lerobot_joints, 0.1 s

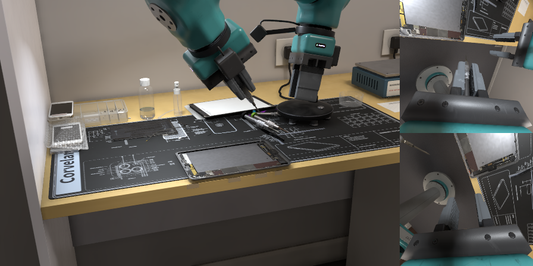R joints -10 53 76 -4 56 -47, 725 -126 142, -7 27 -96, 86 -47 -19, 33. L joints -14 51 76 22 46 -16, 723 18 182, 7 -60 -79, -26 -78 57, 10. Camera 123 465 393, 80 -48 -37, -53 -85 -4
{"right_j1.pos": -9.9, "right_j2.pos": 53.2, "right_j3.pos": 75.8, "right_j4.pos": -4.3, "right_j5.pos": 55.8, "right_j6.pos": -47.3, "right_grip.pos": 35, "left_j1.pos": -13.6, "left_j2.pos": 51.5, "left_j3.pos": 76.4, "left_j4.pos": 22.1, "left_j5.pos": 45.9, "left_j6.pos": -15.6, "left_grip.pos": 11}

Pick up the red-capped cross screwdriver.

{"right_j1.pos": -9.8, "right_j2.pos": 53.3, "right_j3.pos": 79.1, "right_j4.pos": -16.7, "right_j5.pos": 51.1, "right_j6.pos": -24.9, "right_grip.pos": 35, "left_j1.pos": -13.9, "left_j2.pos": 53.6, "left_j3.pos": 72.5, "left_j4.pos": 15.8, "left_j5.pos": 49.5, "left_j6.pos": -24.8, "left_grip.pos": 0}
